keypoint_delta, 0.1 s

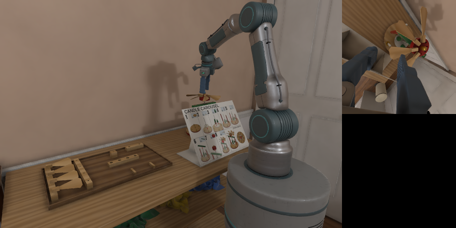R 217 163 1264, 5 94 33, 46 -32 83, 52. Base. Camera 507, 0 25 97, 100 0 0

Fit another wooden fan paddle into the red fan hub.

R456518473495500484484508492
